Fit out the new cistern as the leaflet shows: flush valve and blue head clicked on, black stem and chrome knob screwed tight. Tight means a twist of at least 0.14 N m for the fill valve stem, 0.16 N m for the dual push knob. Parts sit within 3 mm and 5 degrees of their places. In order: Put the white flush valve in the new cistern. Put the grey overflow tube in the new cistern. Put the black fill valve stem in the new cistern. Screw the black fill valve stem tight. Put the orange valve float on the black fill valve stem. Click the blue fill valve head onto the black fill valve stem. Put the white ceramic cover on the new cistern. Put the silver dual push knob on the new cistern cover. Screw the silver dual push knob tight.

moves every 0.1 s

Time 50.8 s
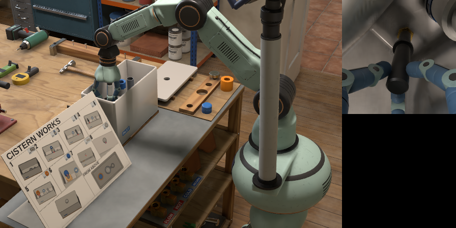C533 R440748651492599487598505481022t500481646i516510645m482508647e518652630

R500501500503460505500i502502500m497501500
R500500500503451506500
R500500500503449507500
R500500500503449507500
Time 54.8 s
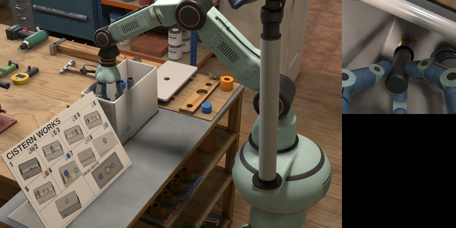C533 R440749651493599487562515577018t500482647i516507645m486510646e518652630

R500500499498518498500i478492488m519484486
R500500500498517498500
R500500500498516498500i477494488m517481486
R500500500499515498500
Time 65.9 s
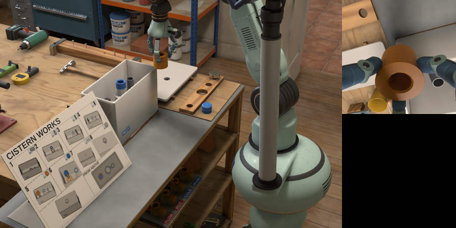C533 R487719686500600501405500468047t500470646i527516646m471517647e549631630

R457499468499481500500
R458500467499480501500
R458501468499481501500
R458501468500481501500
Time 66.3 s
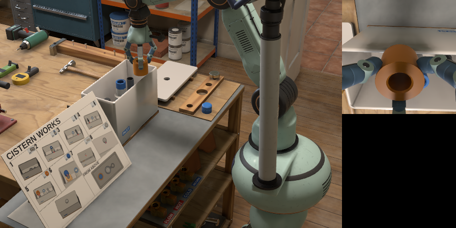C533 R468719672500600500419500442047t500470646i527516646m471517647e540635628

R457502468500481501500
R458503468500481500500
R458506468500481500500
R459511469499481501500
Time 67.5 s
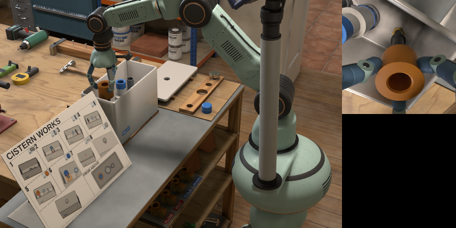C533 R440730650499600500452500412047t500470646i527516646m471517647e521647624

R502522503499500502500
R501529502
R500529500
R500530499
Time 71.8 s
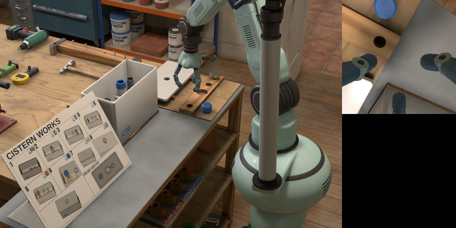C533 R519754691499600500452499412058t500463647i532518647m468518647e554632637

R535537517
R534536517500500499500
R530531515
R523524511
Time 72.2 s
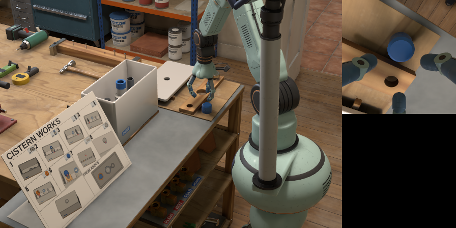C533 R533769698500600499452499412058t500463647i532518647m468518647e555637648

R514514506
R506507502
hold
hold
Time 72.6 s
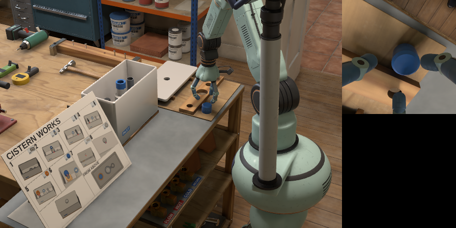C533 R535772699500600500452500412058t500463647i532518647m468518647e555639651

hold
R500508495
R500516491
R500519494501500500500
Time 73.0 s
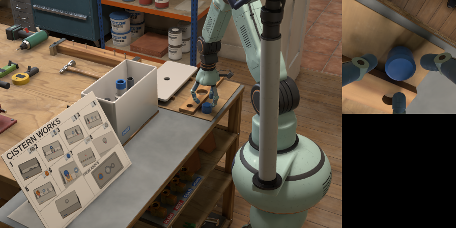C533 R535776696500600500452500412058t500463647i532518647m468518647e554640653

R500517498
R501510499
hold
R500500500
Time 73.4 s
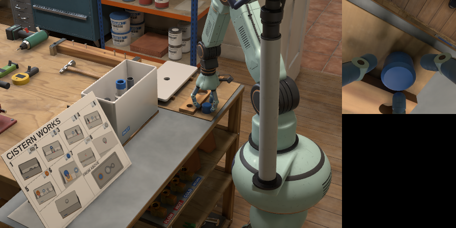C533 R536780696500600501452501412058t500463647i532518647m468518647e553642655

Rt500506500i496497500m504497500
hold
Rt500506500i496497500m504497500
Rt500506500i495498500m505498500
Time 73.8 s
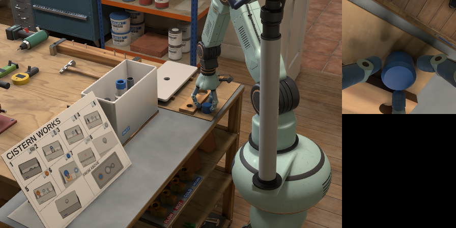C533 R535780696500600501452501412047t500469647i528516647m472516647e553643655

Rt500506500i495498500m505498500
Rt500506500i495498500m505498500
Rt500506500i496497500m504497500
Rt500501500i496497500m500499500
Rt500507497i492495497m508495497
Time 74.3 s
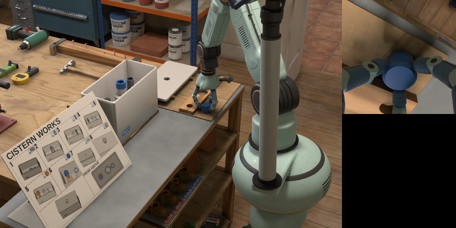C533 R535780696500600501452501412039t500474648i524514647m476515647e553642655

Rt500514494i484491492m517490492
hold
hold
R500488500
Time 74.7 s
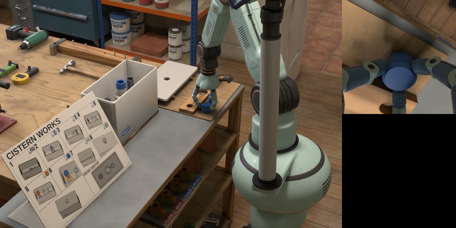C533 R535780696500600501452501412036t500475647i522513646m477514646e553643655

R498475499500499500500
R488466494500497500500
R476463488500495500500
R468463485499494500500i485491493m517490492
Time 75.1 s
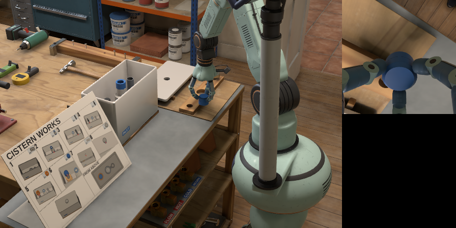C533 R530766694500600501456501410036t500475647i522513646m477514646e555635645

R465465484499493500500t500515494i482490492m519489491
R463466483500493500500t500517492i480489490m521488489
R463466483500493500500t500518492i479488489m522487489
R463467483499493500500
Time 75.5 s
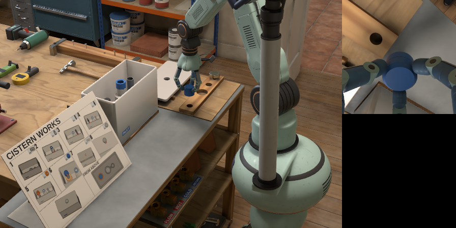C533 R515751686500600501465501406035t500476646i522513646m477514646e554631634

R462466482499492500500
R463467483499492500500
R464467483499493500500
R463467483499493501500
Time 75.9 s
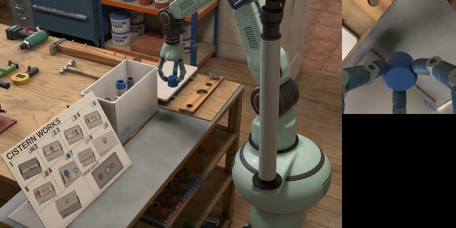C533 R499737678501600501476501403035t500476646i522513646m477514646e553629628

R462468483500493501500
R459472481500492501500
R457479480499491500500
R454486479499491500500
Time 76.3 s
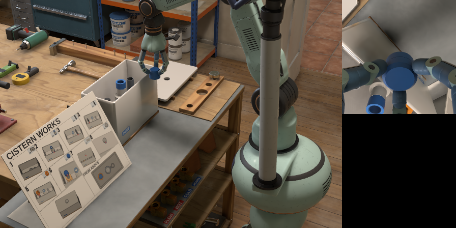C533 R481724670500600501488501401035t500476646i522513646m477514646e548630625

R453492478500491500500
R452497477500491501500
R452501478499491501500t500515494i481490491m520488491
R452504478499490501500t500517493i479489490m522487489
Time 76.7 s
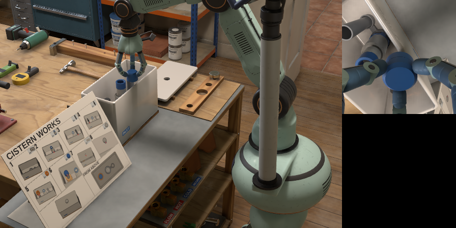C533 R460722660501600501502501400035t500476646i522513646m477514646e536636625

R453507478500490501500
R456512479500491501500i479488489
R462517482500493500500
R477521490500496501500
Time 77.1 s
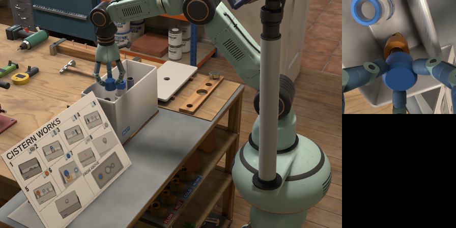C533 R442727651501600501515501401035t500476646i522513646m477514646e522646624

R492521496
R500512500
Rt500514494i482490491m519489491
Rt500511495i485492493m516490493
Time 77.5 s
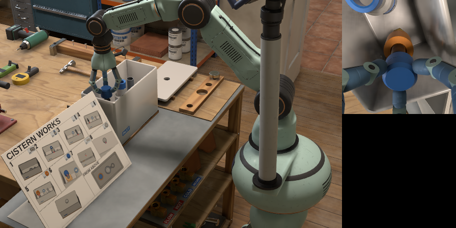C533 R440733650500600501516501401035t500476646i522513646m477514646e520648624

hold
R501502500
R501507501m516491493
R500513502499500500500
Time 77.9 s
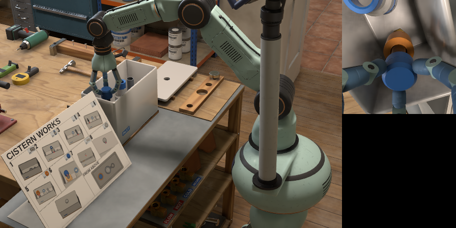C533 R440735651500600500516500401036t500475646i522513646m477514646e520648624

R500514501
R500512501
R500509500
R500508500
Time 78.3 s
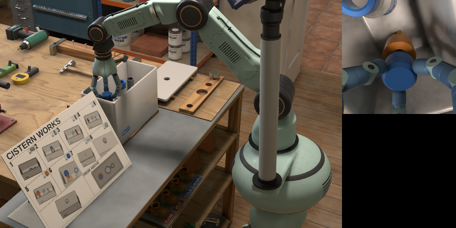C533 R440740651500600500516500401036t500475646i522513646m477514646e518650625

R500505500
hold
hold
hold
R500500500500504499500
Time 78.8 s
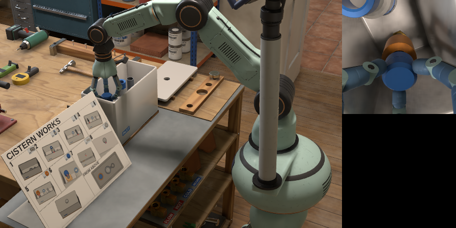C533 R440741651500600500516500401036t500475646i522513646m477514646e518650625

R500500500500509499500
R500500500500511500500
R500500500500511500500
R500500500500511500500
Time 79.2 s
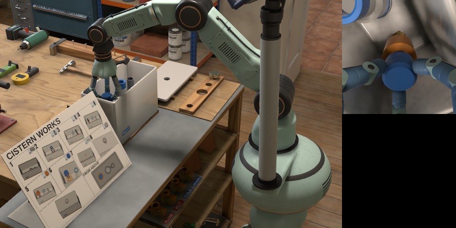C533 R440741651500600500501500400036t500475646i522513646m477514646e518650625

R500500500500511500500
R500499500500511500500
R500500500500510500500
R500500500500511500500
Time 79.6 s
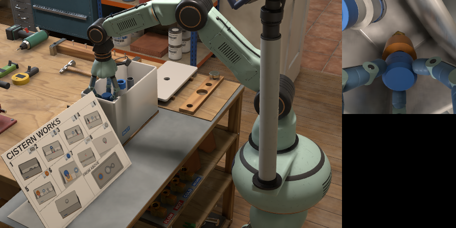C533 R440741651500600500485500401036t500475646i522513646m477514646e518650625

R500500500500511500500
R500500500500511500500
R501500500500511500500
R501500500500510500500
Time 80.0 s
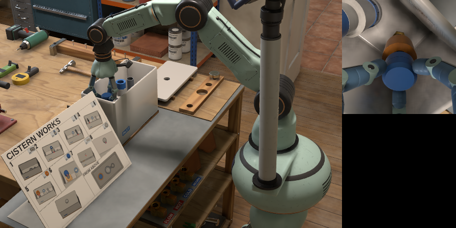C533 R440741651500600499468500405036t500475646i522513646m477514646e518650625

R500500500500510500500
R500500500500511500500
R500500500500511500500
R500500500500511500500
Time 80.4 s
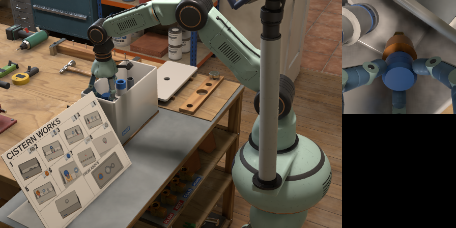C533 R440741651500600499454500411036t500475646i522513646m477514646e518650625

R500500500500511500500
R500500500500510500500
R501499500500511500500
R501499500500511500500
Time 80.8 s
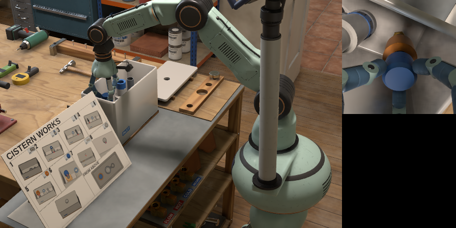C533 R440741651500600499440500420036t500475646i522513646m477514646e518650625

R500500500500510500500
R500500500500511500500
R500500500500511500500
R500500500500511500500
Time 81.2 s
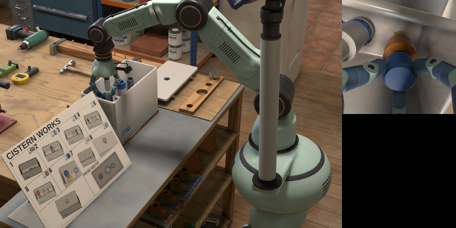C533 R440741651500600499428499431036t500475646i522513646m477514646e518650625

R500500500501511500500
R500500500501511500500
R501500500500510500500
R501500500500511500500
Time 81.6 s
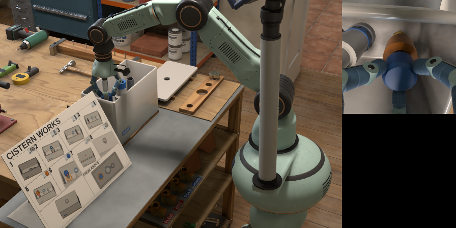C533 R440741651500600500417500444036t500475646i522513646m477514646e518650625

R501500500500511500500
R501500500500511500500t499513495i481492491m518489491
R501500500500510500500t499514495i479491490m520487490
R500500500500497500500t499515494i477491489m520486489
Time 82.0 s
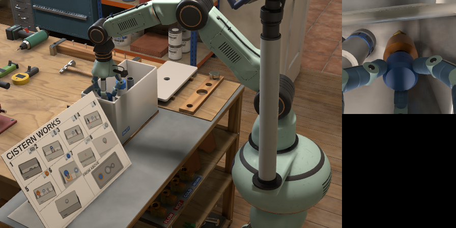C533 R440741651500600500409500458036t500476646i524513646m478516646e518650625

hold
hold
hold
hold
R500505500m521487489
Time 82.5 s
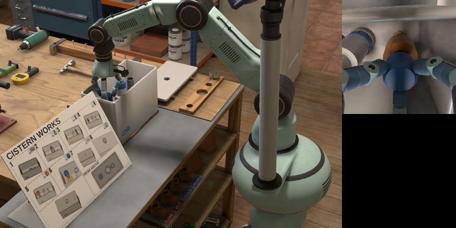C533 R440741651500600500412500452035t500476646i523514646m477514646e518650625

R500509500t500524488i468484480m531481480
R500509500t500528484i464481475m536478474
Rt500532481i460479470m540476469
R500507500t500534479i458477465m543475464
Rt500535478i456476463m544474462
R500506500
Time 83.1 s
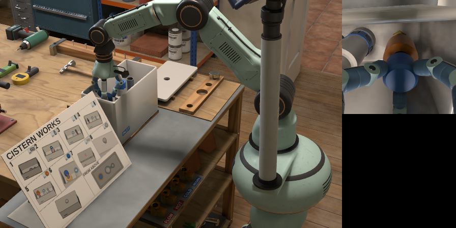C533 R440741651499600500412499452034t500477645i522514645m477514645e518650625

R500502500m544474461
R500497500
R500497500
R500497500
hold
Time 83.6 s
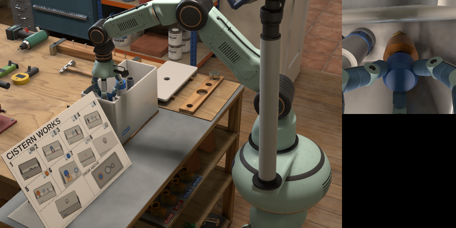C533 R440741651500600500412500452034t500477645i522514645m477514646e518650625

hold
R501500500
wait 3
Rt500523489i470484482m531482481
Rt500504498i494497498m506496498
Rt500498500i501501500m499501500
R500500500t500496500i503502500m497501500
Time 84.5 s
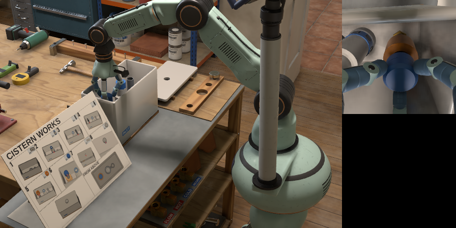C533 R440741651499600500412500452037t500476646i523515646m476515646e518650625

Rm498501500
Rt500498500
hold
hold
R500495500
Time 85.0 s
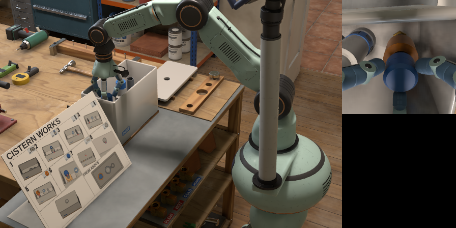C533 R440741651500600500412500452042t500473646i525516646m474516646e518650625

R500481500
R501469504500501500500t500489500i508504500m492505500
R505466513500503501500t500476501i519510501m481510500
R511471526501507502500t500470501i525513501m476513500
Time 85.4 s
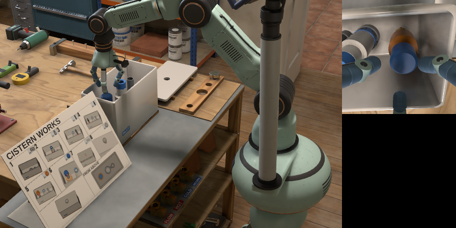C533 R441730653499600500411499454058t500463646i531519646m468520646e521647625

R516480540501511502500m481510500
R519491548501513503500
R520497551501513503500
R521499551501513503500
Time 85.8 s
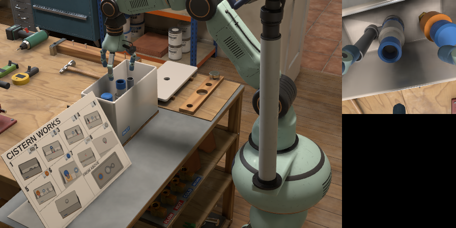C533 R449725673495600502405496470101t500441647i550529647m449530646e527645632

R521500551501514504500
R521500551501514504500
R521500551501514504500
R520501551501514504500
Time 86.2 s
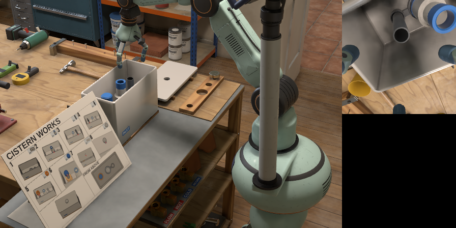C533 R457725695490599504401490491102t500441647i551529647m449530646e532645641

R521502551501513504500
R521505551501513504500
R520508549500514504500
R519514548500513504500
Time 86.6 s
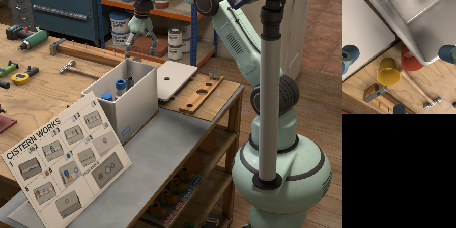C533 R466727717485599507402484511102t500441647i551529647m449530646e535650651

R518523545500512504500
R517532541500511503500
R514538536500510503500
R513542532501508503500
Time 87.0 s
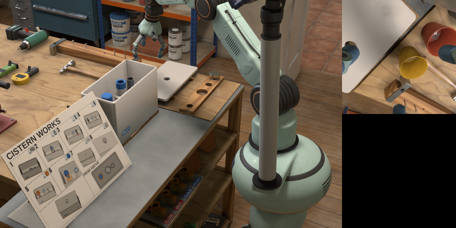C533 R473739735481598508406480528102t500441647i551529647m449530646e536659662

R513544531501508503500
R512544530500508503500
R512543529500508503500
R511538526500507503500
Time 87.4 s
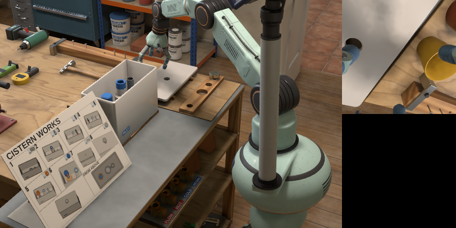C533 R479758749478597510411476539102t500441647i551529647m449530646e536672672

R508529519500505502500
R505520513500503501500
R502509506
hold
